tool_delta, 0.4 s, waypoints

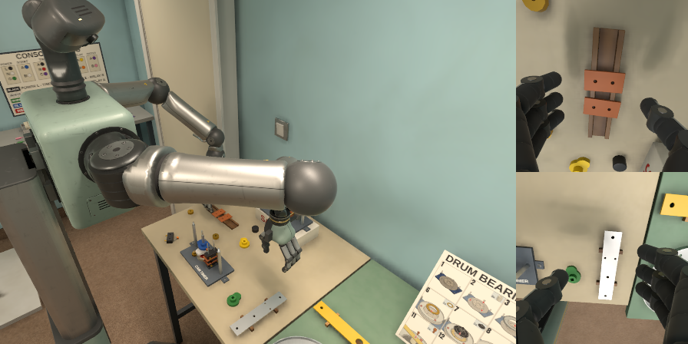R 63 751 716, 0 100 0, 75 0 -67, 73, tips 0 -46 145, 23 45 147, 0 44 147, -23 45 146. L -175 865 1141, -2 100 -2, 73 3 69, 84, tips 0 51 145, 23 -50 147, 0 -50 146, -23 -50 147. Base. Camera 939, 0 53 85, 100 0 0

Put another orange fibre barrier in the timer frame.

R500500499500500500501t500500500i500500500m500500500r500500500 L500501527499500500501t500499500i500501500m500501500r500500500 B500500500
